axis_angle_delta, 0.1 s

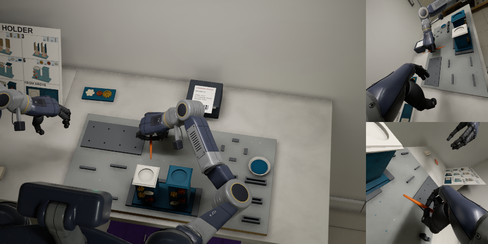R 586 -35 76, 16 13 -98, -13 99 11, 0, tips 18 37 106, 19 56 108, 6 45 63, -10 43 56, -21 39 53. L 484 241 221, 1 0 -100, -58 82 0, 60, tips 14 -9 124, 24 -84 125, 6 -84 125, -10 -40 66, -21 -39 60. Base. Camera -415 -357 1621, 57 12 -81, 18 -98 -2

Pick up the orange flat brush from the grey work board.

right position: 0.7 -0.6 0.0; rotation: 0.00 0.12 -0.99 9.5; gripper: 0.1; thumb: 0.1 0.4 -0.2; index: 0.1 -0.5 -0.3; middle: 0.0 -0.1 0.1; ring: -0.1 -0.1 0.0; little: 0.1 0.0 0.0
left position: 0.0 0.0 0.0; gripper: 6.0; thumb: 0.0 0.0 0.0; index: 0.0 0.0 0.0; ring: 0.0 -0.1 -0.1; little: 0.0 0.0 0.0
base: 0.0 0.0 0.0
